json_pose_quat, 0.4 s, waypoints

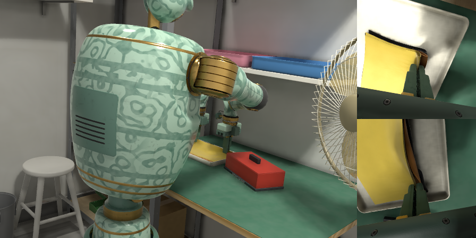R 589 -29 40, 0 2 -100, 99 -16 0, 3. L 623 153 41, 0 -1 -100, 99 -17 0, 3. Base. Camera -810 -770 519, 79 57 -22, 60 -80 8
{"right": {"position": [0.589, -0.029, 0.040], "rotation": [0.007, -0.761, -0.648, -0.007], "gripper": 0.003}, "left": {"position": [0.623, 0.153, 0.041], "rotation": [0.004, 0.764, 0.645, -0.003], "gripper": 0.003}, "base": [0.000, 0.000, 0.000]}

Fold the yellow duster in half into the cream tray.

{"right": {"position": [0.596, -0.030, 0.042], "rotation": [0.006, -0.761, -0.649, -0.008], "gripper": 0.026}, "left": {"position": [0.630, 0.152, 0.042], "rotation": [0.006, 0.761, 0.648, -0.004], "gripper": 0.024}}
